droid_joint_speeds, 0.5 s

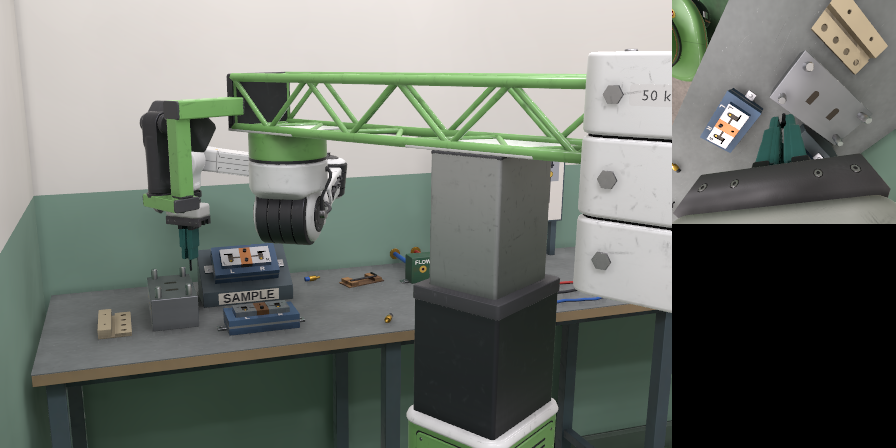R joints 61 90 -84 95 -89 96 -75, 798 -104 997, 0 0 -100, 95 33 0, 8. Torso joints 379. Base. Camera -636 894 1455, 67 -71 -22, -73 -69 -1

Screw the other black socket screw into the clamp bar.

[0.43, -0.11, -0.04, 0.32, -0.08, -0.04, -1.39, 1.00, 0.001, 0.000, 0.000, 0.000]
